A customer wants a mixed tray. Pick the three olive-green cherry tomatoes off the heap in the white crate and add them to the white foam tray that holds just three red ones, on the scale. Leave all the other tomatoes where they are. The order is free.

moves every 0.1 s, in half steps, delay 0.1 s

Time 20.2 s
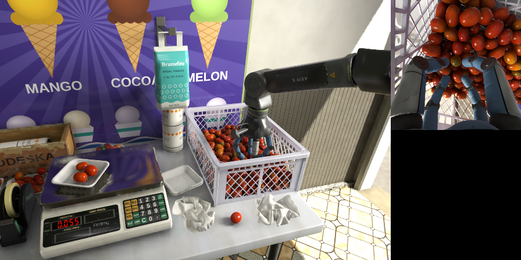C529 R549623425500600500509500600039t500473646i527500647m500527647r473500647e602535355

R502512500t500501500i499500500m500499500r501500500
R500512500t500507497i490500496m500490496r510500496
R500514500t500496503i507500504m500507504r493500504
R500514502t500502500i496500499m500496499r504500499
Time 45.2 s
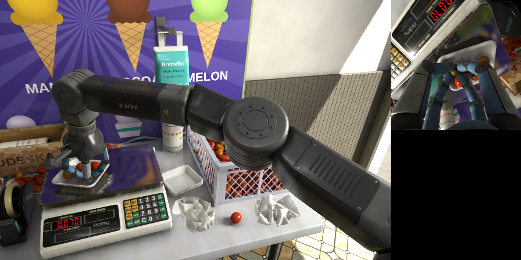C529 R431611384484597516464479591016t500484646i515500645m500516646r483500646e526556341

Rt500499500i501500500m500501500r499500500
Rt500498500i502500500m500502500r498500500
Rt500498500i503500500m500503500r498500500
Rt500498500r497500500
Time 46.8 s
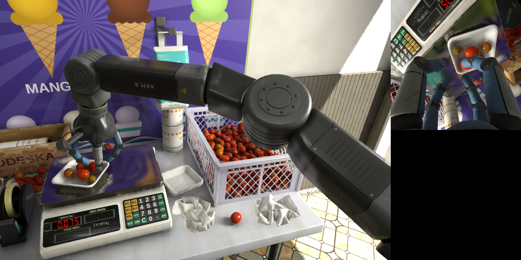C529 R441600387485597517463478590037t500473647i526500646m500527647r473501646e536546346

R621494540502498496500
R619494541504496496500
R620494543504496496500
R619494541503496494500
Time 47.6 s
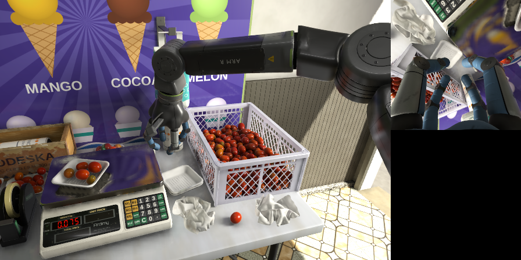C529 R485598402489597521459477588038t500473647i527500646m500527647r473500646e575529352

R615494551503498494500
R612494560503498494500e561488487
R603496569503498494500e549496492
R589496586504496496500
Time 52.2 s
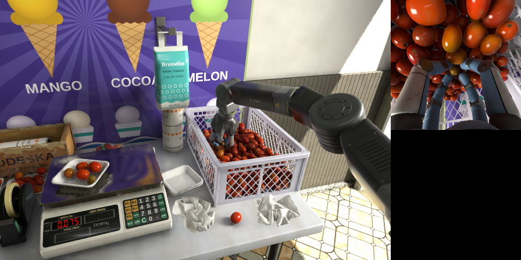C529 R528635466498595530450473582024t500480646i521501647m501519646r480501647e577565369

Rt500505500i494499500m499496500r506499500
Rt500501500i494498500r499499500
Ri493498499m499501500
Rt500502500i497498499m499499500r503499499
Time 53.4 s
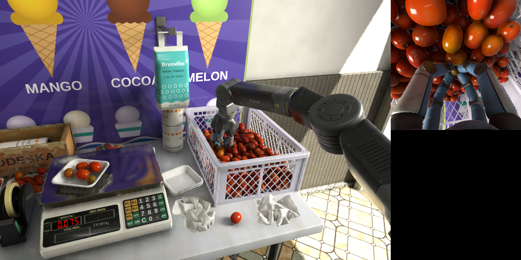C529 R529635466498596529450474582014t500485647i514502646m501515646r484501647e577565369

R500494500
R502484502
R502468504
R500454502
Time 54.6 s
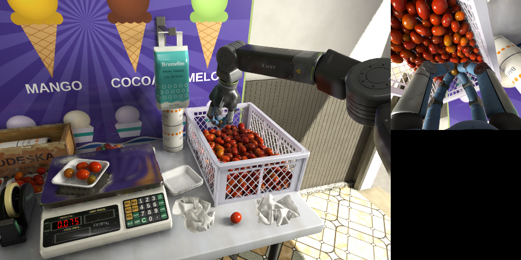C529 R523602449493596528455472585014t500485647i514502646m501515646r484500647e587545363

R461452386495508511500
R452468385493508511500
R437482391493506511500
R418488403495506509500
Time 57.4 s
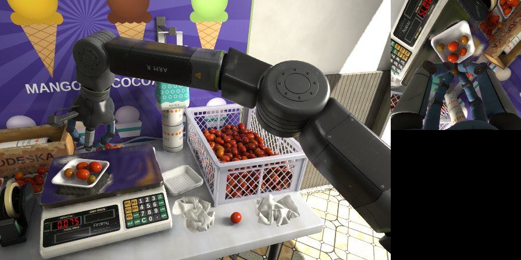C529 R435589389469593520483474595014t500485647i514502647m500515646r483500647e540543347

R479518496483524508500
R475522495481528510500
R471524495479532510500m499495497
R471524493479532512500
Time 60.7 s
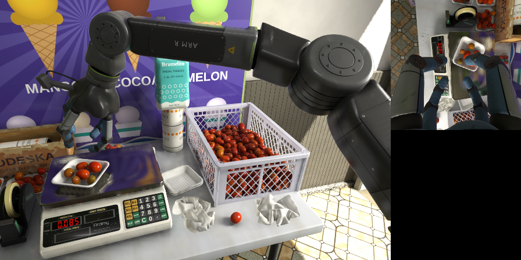C529 R439577373456590505543516589049t500467647i533500647m500533646r467500646e554534349

hold
hold
hold
hold
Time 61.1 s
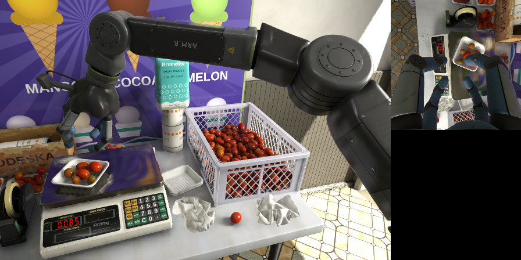C529 R438577373457590505543516589049t500467647i533500647m500533646r467500646e554534349

hold
hold
hold
hold
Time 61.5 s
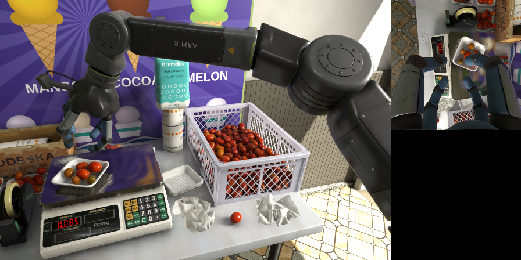C529 R438577373457590505543516589049t500467647i533500647m500533646r467500646e554534349

done
